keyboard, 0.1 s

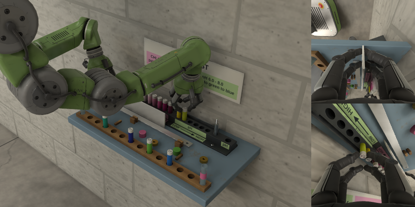R 100 691 1074, -6 93 35, -99 0 -16, 15, tips 19 -15 147, 18 16 147, -18 9 144, -18 -7 144. L -174 745 1232, 28 93 -24, 66 0 75, 0, tips 18 6 146, 18 -8 146, -18 -7 146, -18 6 146. Base. Camera 770, 0 54 84, 100 -1 0

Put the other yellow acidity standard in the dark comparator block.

R> a7 r5 s9 z7 thumb 0 -1 -1 index 0 2 -1 middle 0 3 1 ring 0 -6 1
